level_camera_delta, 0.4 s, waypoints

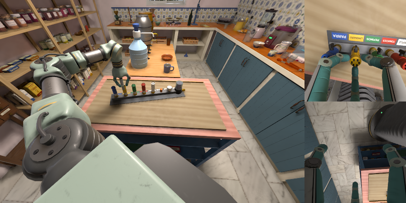R 530 305 -28, 0 100 0, -78 0 62, 142, tips 0 -82 147, 71 41 147, -71 41 147. L -202 440 565, 0 100 0, 71 0 70, 33, tips 0 25 145, 21 -12 145, -20 -12 146. Base. Head 39 46. Camera 573, 0 73 69, 100 0 0

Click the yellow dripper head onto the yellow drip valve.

R499501500 L500494500500501500517t500509501i509495501m490495501 B500500500
